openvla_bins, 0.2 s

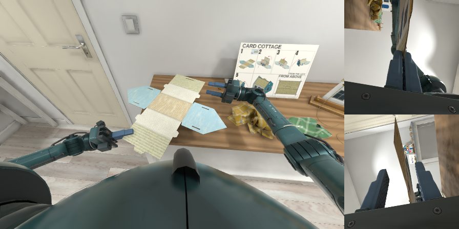R 187 -132 604, -95 -24 21, 2 63 78, 40. L -157 68 459, 97 -22 4, -8 -53 -84, 1. Base. Head 4 49. Camera 524, 0 -65 -76

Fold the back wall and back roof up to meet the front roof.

116 124 131 128 128 128 42 128 128 128 128 128 128 0 128 128 128 128 128
